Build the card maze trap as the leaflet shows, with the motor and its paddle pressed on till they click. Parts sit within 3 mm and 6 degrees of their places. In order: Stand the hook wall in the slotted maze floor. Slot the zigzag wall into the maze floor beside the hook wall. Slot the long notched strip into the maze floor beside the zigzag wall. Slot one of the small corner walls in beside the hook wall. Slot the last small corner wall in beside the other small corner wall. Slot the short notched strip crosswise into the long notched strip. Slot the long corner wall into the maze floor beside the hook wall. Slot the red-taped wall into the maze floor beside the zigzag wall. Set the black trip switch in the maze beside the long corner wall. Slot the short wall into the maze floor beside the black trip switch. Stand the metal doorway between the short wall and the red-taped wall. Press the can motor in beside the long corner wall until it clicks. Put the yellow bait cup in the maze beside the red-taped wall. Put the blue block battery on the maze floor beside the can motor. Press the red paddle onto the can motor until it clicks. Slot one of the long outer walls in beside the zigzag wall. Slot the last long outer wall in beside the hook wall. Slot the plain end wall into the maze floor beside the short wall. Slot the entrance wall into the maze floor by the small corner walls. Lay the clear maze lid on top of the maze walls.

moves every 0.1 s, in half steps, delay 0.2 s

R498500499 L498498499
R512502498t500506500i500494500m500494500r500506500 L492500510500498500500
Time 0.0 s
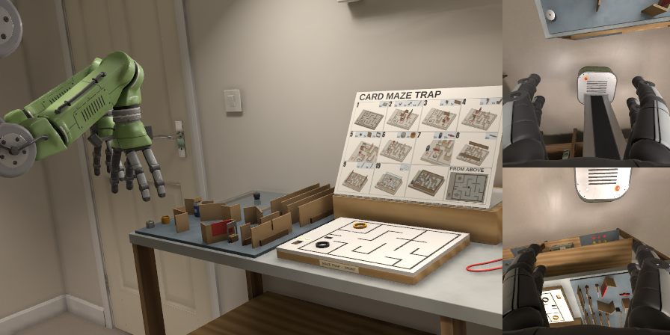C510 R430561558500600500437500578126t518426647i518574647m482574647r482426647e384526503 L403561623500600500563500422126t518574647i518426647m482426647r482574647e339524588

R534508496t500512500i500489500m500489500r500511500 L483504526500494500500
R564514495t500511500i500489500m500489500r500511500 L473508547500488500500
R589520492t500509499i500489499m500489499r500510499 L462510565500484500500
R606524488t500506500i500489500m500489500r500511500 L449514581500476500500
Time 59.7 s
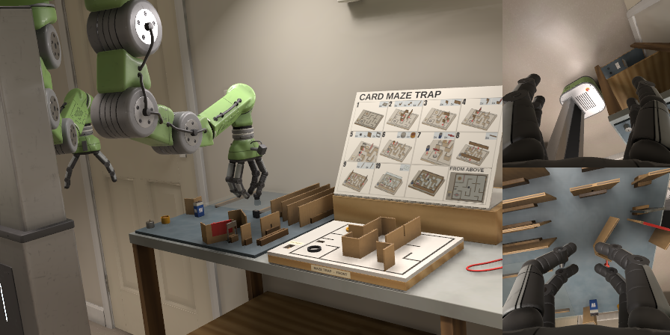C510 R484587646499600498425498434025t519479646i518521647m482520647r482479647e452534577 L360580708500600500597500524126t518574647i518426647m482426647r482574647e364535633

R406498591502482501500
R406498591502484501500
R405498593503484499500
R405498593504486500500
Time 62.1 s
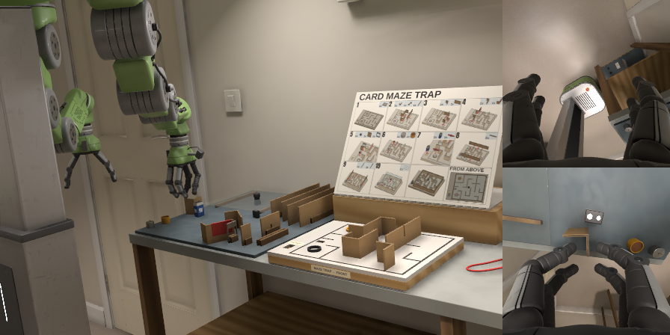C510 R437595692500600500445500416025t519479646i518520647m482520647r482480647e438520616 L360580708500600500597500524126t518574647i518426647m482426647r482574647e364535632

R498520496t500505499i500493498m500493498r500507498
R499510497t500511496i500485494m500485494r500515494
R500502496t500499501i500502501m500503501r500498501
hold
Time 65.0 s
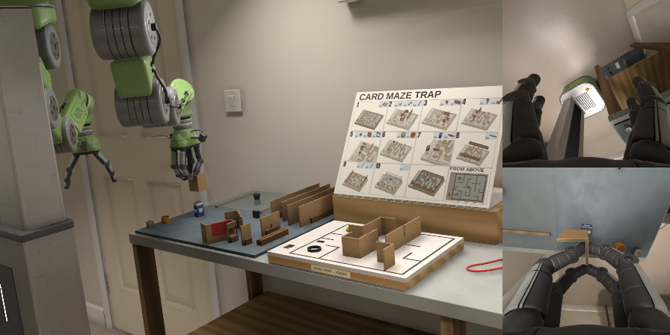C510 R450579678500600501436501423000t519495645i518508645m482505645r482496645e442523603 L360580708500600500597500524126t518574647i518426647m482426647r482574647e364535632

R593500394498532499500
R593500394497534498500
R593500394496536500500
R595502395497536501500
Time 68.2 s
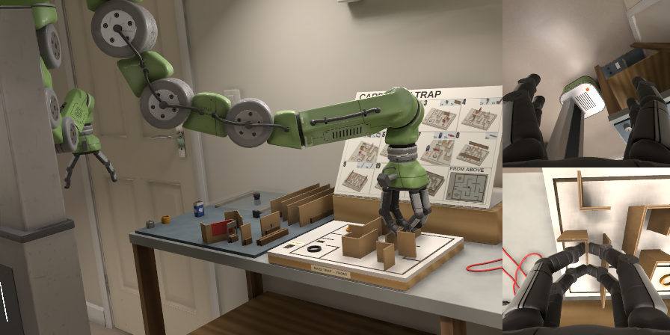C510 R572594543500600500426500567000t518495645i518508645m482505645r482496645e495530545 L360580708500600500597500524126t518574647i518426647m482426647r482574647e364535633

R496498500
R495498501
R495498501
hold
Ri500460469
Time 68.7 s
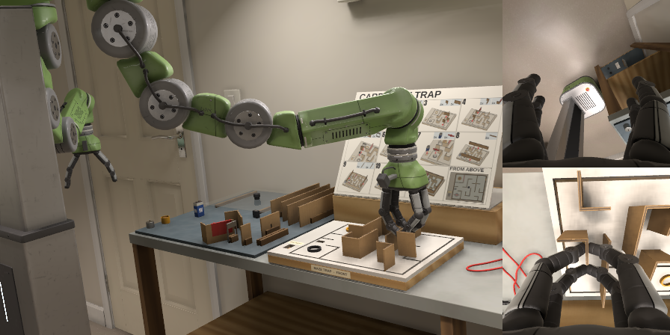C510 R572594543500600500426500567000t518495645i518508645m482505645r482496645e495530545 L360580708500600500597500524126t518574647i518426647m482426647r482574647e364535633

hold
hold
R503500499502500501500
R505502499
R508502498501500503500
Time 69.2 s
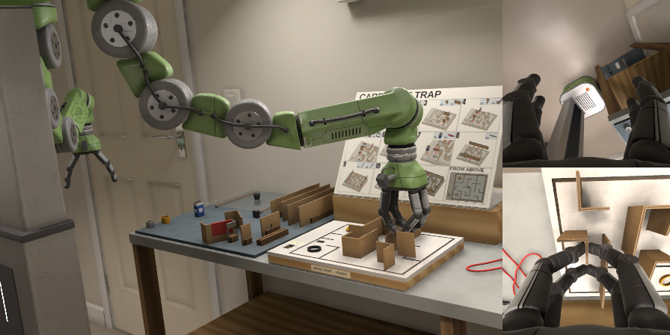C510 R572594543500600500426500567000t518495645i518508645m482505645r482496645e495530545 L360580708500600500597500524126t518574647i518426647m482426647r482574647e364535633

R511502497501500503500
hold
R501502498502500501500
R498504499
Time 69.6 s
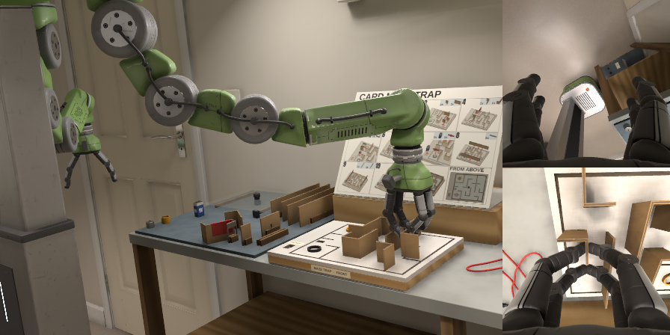C510 R574595543498600501426498567000t518495645i518508645m482505645r482496645e499527545 L360580708500600500597500524126t518574647i518426647m482426647r482574647e364535633

R498504499
R497504501
R497504501
R498506499
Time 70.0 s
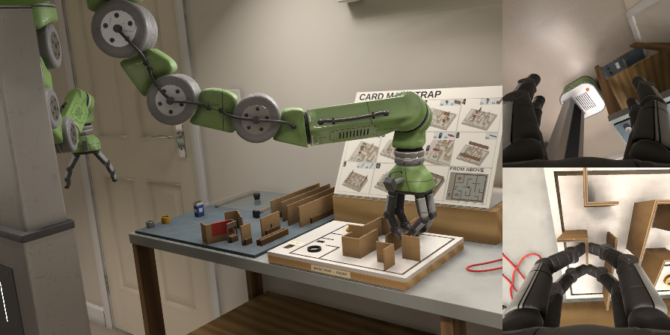C510 R574596543497600501426497567000t518495645i518508645m482505645r482496645e499527545 L360580708500600500597500524126t518574647i518426647m482426647r482574647e364535633

R498506499
R498504499
R498504499
hold
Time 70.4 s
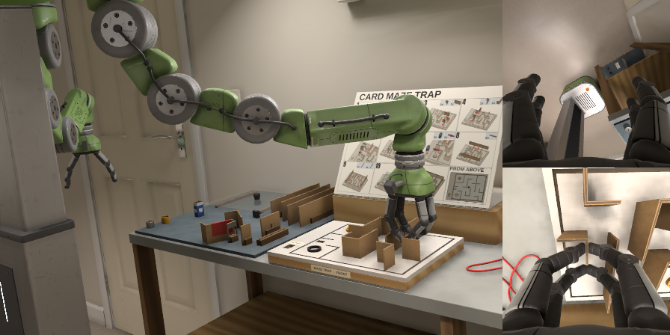C510 R574598543497600501426497567000t518495645i518508645m482505645r482496645e499528545 L360580708500600500597500524126t518574647i518426647m482426647r482574647e364535633

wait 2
Rt500519489i499469481m500471481r500529481
Rt500506498i500490496m500491496r500509496
Rt500499500i500501500m500501500r500499500
Rt500499500m500501500r500499500
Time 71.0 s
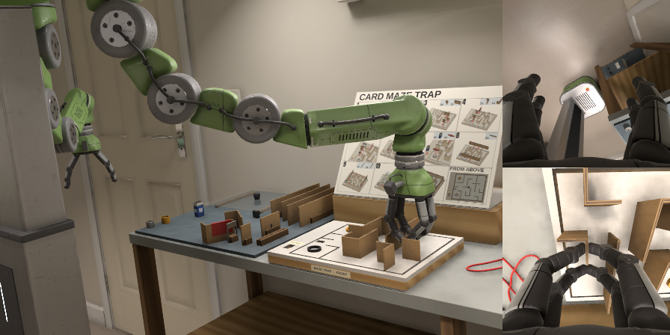C510 R574598543497600501426497567000t518494646i518509646m482506646r482494646e499528545 L360580708500600500597500524126t518574647i518426647m482426647r482574647e364535633

Rt500498500i500501500m500501500r500499500
Rt500498499i500501499m500501499r500499499
Rt500493500i500506500m500506500r500493500
Rt500492500i500508500m500508500r500492500
Rt500494501m500507501r500492501
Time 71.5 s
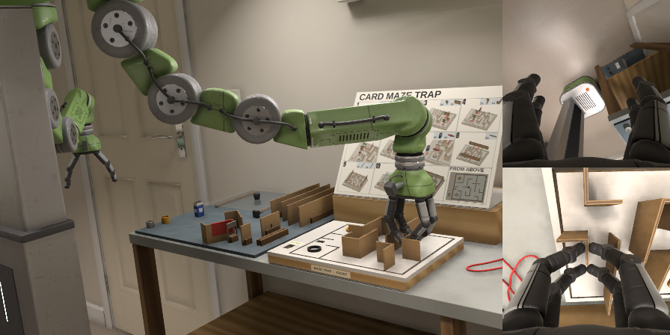C510 R574599543497600501426497567009t518488646i518513646m482510645r482490646e499528545 L360580708500600500597500524126t518574647i518426647m482426647r482574647e364535633

Rt500497501i500502501m500505501
hold
hold
R497494501
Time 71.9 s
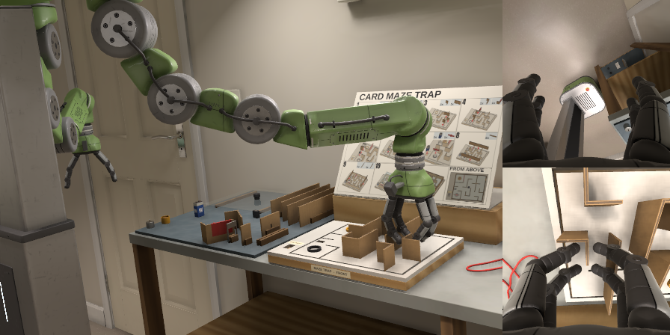C510 R574598543497600501426497567017t518484647i518517647m482516646r482484646e499528545 L360580708500600500597500524126t518574647i518426647m482426647r482574647e364535633

R497472501
R490452506
R469446530
R441458558500500500500
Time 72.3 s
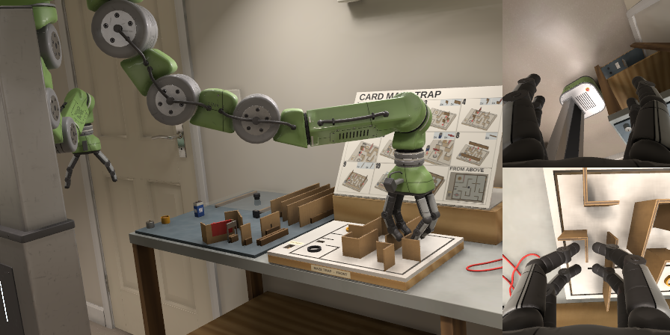C510 R573592544498600501426498567017t518484647i518517647m482516647r482484646e498527545 L360580708500600500597500524126t518574647i518426647m482426647r482574647e364535633

R422474580
R412490590
R410498593499500502500
R410500593
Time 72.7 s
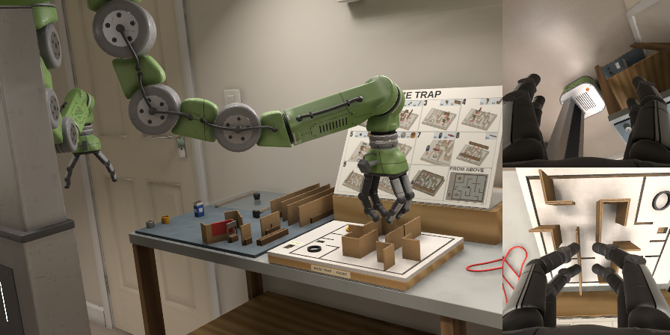C510 R557587561499600501426499567017t518484647i518517647m482516647r482484646e484534551 L360580708500600500597500524126t518574647i518426647m482426647r482574647e364535633

R410500593
R408502592502502501500
R408502592
R410502593500500500500
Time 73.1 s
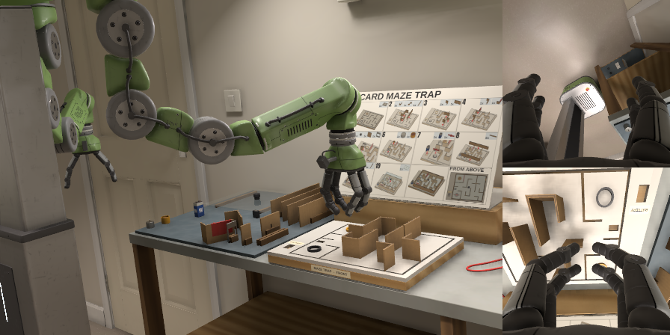C510 R539587580500600500427499568017t518484647i518517647m482516647r482484646e469539556 L360580708500600500597500524126t518574647i518426647m482426647r482574647e364535633

R410500593
R410500593
R411500592
R412504590
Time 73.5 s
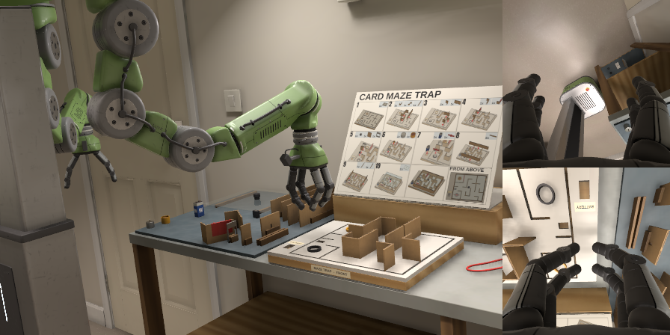C510 R521587600501600500427501568017t518484647i518517647m482516647r482484646e458542559 L360580708500600500597500524126t518574647i518426647m482426647r482574647e364535633

R417510584
R426516573e482508515
R447524553502500501500e488506509
R469528530
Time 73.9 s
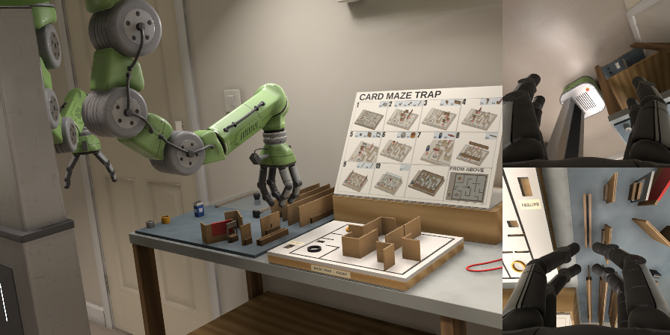C510 R504590616500600500427500568017t518484647i518517647m482516647r482484646e453544562 L360580708500600500597500524126t518574647i518426647m482426647r482574647e364535633

R486518513
hold
R499500497
hold
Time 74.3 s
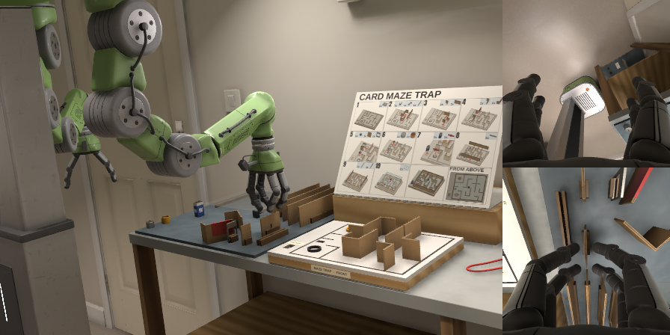C510 R502593619500600500427500568017t518484647i518517647m482516647r482484646e452545563 L360580708500600500597500524126t518574647i518426647m482426647r482574647e364535633

hold
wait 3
R502500497
hold
hold
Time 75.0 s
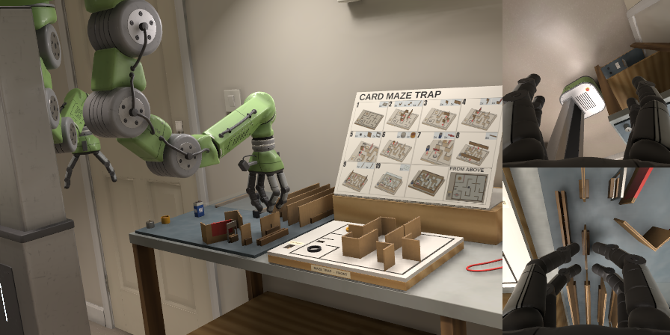C510 R502593619500600500427500568017t518484647i518517647m482516647r482484646e452545562 L360580708500600500597500524126t518574647i518426647m482426647r482574647e364535633

R499502497t500501500i500499500
R498516496t500505500i500495500m500495500r500504500
R498532496t500505500
R498534496t500505500i500495500m500495500r500504500
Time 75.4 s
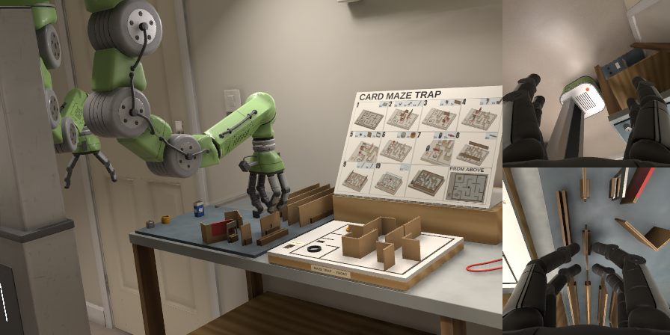C510 R502596619500600500427500568012t518486647i518514647m482514647r482485646e451546562 L360580708500600500597500524126t518574647i518426647m482426647r482574647e364535633

R497526498t500505500i500495500m500495500r500505500
R499514497t500505500i500495500m500495500
R499504497t500505500i500495500m500495500r500505500
Rt500500499i500499500m500499500r500505500
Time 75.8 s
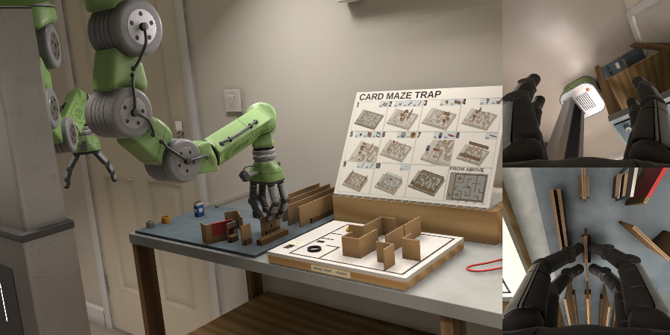C510 R502600619500600500427500568002t518492647i518509647m482509647r482490646e451548562 L360580708500600500597500524126t518574647i518426647m482426647r482574647e364535633

Rt500500499r500505500
Rt500508496i500489495m500489495r500509496
Rt500520490i500472484m500472484r500524485
Rt500529482i500460471m500459471r500537472
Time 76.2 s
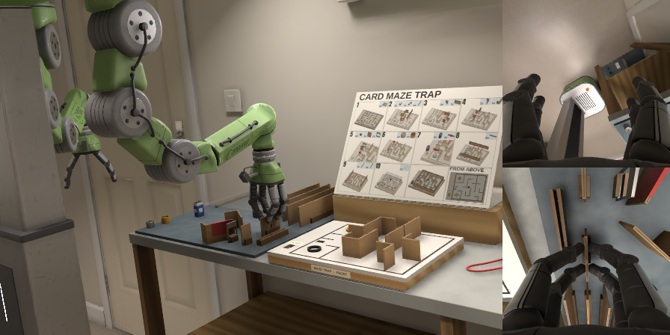C510 R502600619500600500427500568000t518493646i518508647m482509647r482493647e451548561 L360580708500600500597500524126t518574647i518426647m482426647r482574647e364535633

Rt500531480i500458468m500458468r500539469
R500496500t500530480
R500482500r500538470
R501464498r500538471
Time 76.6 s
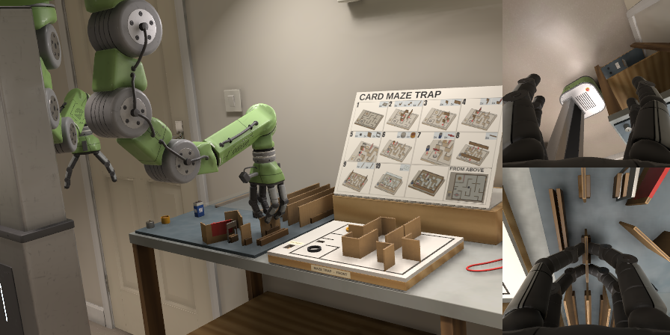C510 R502600619500600500426500568000t518494646i518507646m482507646r482494645e451548561 L360580708500600500597500524126t518574647i518426647m482426647r482574647e364535633

R499438497t500529481
R504418493500498500500
R529418473498486499500
R561434450497472501500
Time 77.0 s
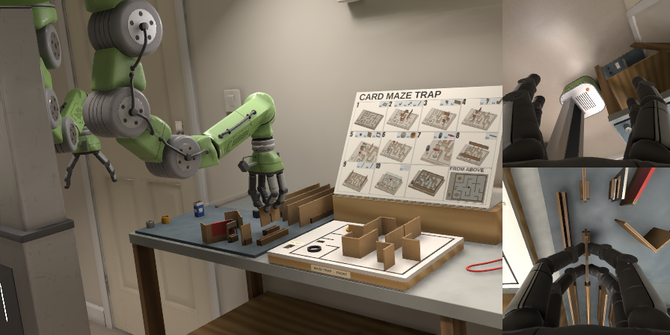C510 R502589618500600501426500567000t518494646i518507646m482507646r482494645e452544562 L360580708500600500597500524126t518574647i518426647m482426647r482574647e364535633

R587460428499456502500
R602484415500442500500
R608496412500432500500
R609498410498428499500
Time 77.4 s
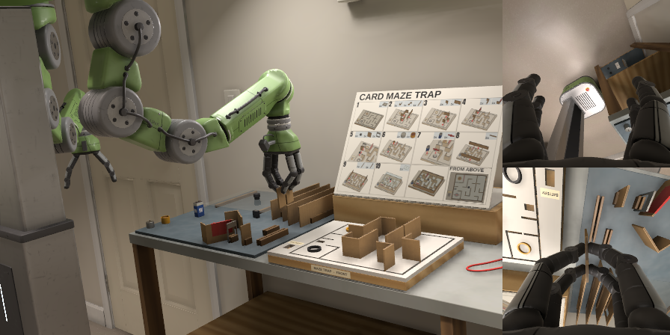C510 R518579605500600501410499543000t518494646i518507646m482507646r482494645e458537561 L360580708500600500597500524126t518574647i518426647m482426647r482574647e364535633

R609498410499424497500
R606498411499420497500
R605498413499420497500
R607498414499424497500
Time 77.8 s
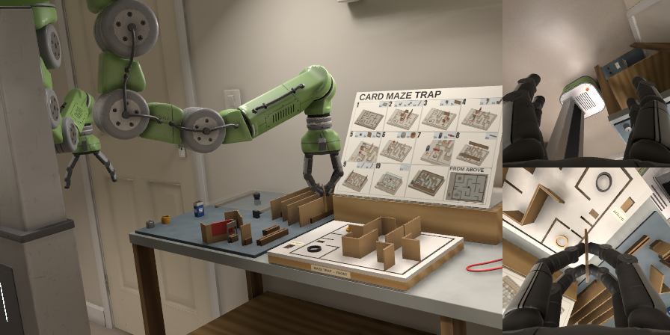C510 R541579587499600500401499489000t518494646i518507646m482507646r482494645e471531560 L360580708500600500597500524126t518574647i518426647m482426647r482574647e364535633

R608498412499430497500
R604500415499436497500
R589504424500450496500
R572506440500464496500
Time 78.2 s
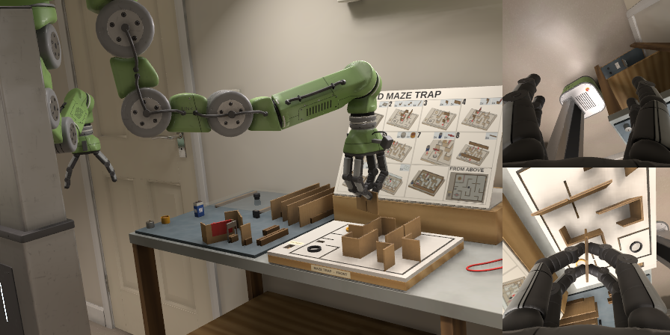C510 R563580569498600500419499442000t518494646i518507646m482507646r482494645e488522556 L360580708500600500597500524126t518574647i518426647m482426647r482574647e364535633

R549512459500476496500
R529514477499486497500
R510512490
hold
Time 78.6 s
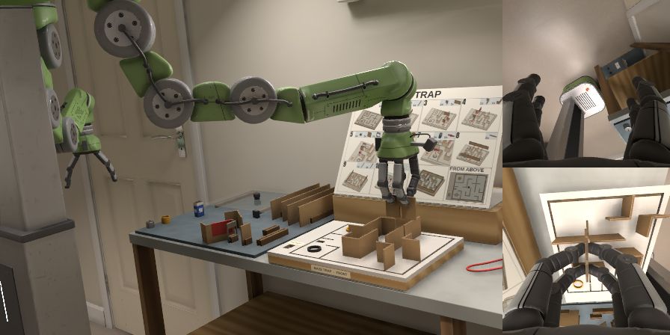C510 R575583559499600500432499427000t518494646i518507646m482507646r482494645e499518552 L360580708500600500597500524126t518574647i518426647m482426647r482574647e364535633

hold
R499496502501500498500
hold
hold
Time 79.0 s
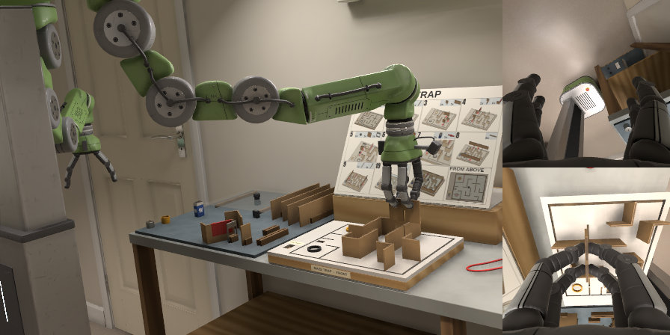C510 R576583559500600500432500427000t518494646i518507646m482507646r482494645e499518552 L360580708500600500597500524126t518574647i518426647m482426647r482574647e364535633

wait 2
R496498500
hold
R497498501
R497498501
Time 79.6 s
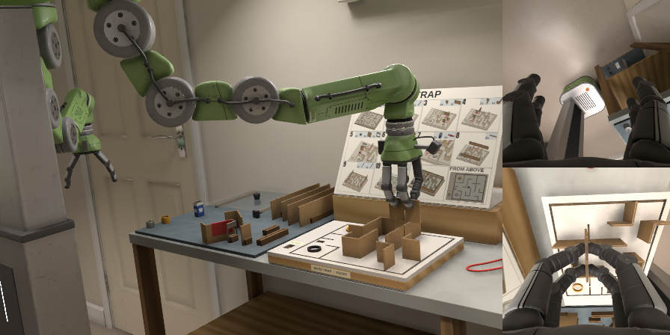C510 R576583559500600500432500427000t518494646i518507646m482507646r482494645e498519552 L360580708500600500597500524126t518574647i518426647m482426647r482574647e364535633

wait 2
R497500498
R493502496497498501500
R490502494495496501500
R491504495
R495508497
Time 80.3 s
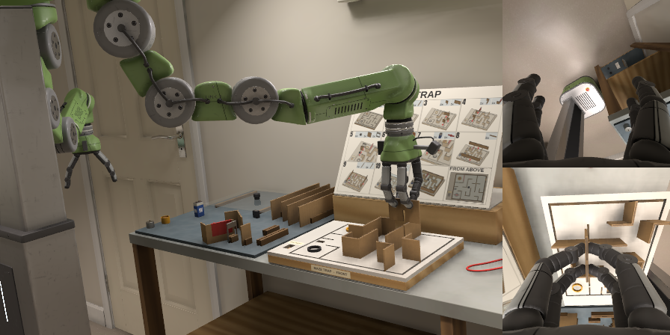C510 R575583559500600499433499426000t518494646i518507646m482507646r482494645e498519553 L360580708500600500597500524126t518574647i518426647m482426647r482574647e364535633

R497510498
R498510499
R498510499
R497510501
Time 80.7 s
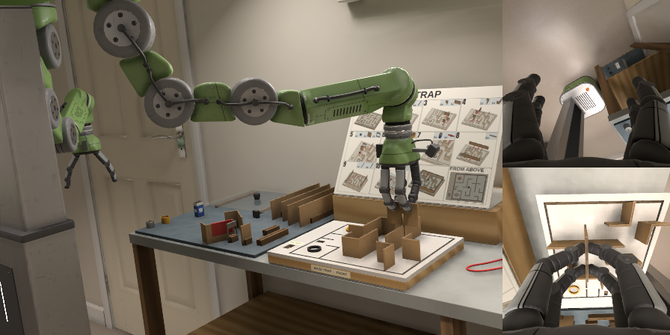C510 R574586558499600498433498426000t518494646i518507646m482507646r482494645e498520553 L360580708500600500597500524126t518574647i518426647m482426647r482574647e364535633

R496510500
R496510500
R498510499
R498510499
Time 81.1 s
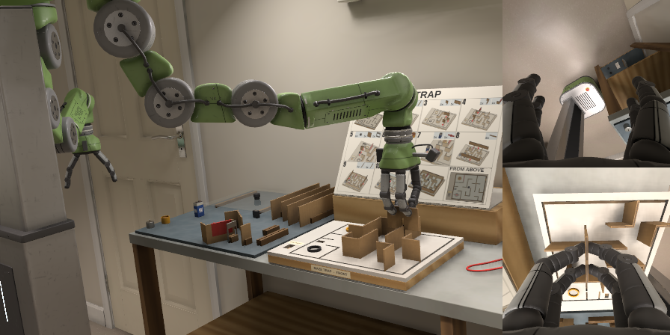C510 R574588559499600498433498426000t518494646i518507646m482507646r482494645e498521553 L360580708500600500597500524126t518574647i518426647m482426647r482574647e364535633

R498510499
R498510499
R498510499
R498510499
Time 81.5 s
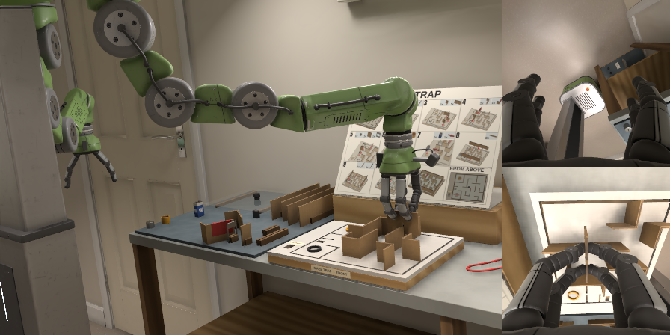C510 R574590559499600498433498426000t518494646i518507646m482507646r482494645e498522553 L360580708500600500597500524126t518574647i518426647m482426647r482574647e364535633

R496510500
R497510501
R498510499t500528482i500458467r500539470
R498508499
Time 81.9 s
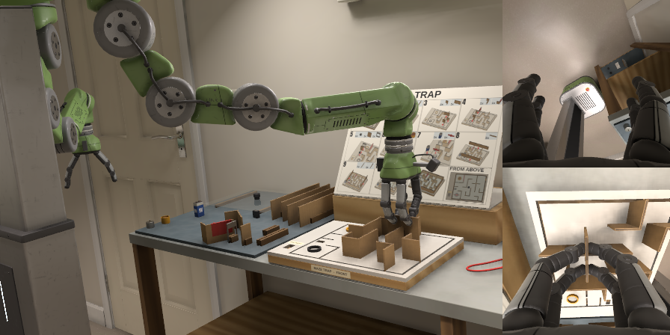C510 R574593558499600498433498426000t518494646i518507646m482507646r482494645e498523553 L360580708500600500597500524126t518574647i518426647m482426647r482574647e364535633

R497508498
R498508499
R498506499
R498504499
